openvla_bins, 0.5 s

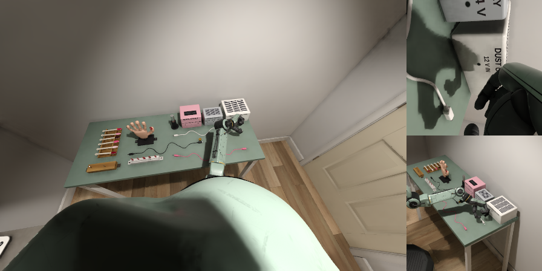R 277 -57 978, 76 41 51, 7 -83 56, 15, tips 22 33 129, 23 80 130, 8 53 90, -13 48 80. Base. Head 25 56. Camera 834, 0 -56 -83

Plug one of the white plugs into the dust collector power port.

128 130 135 126 129 125 33 128 128 128 128 128 128 128 128 128 128 128 128 128 128 128 128 128
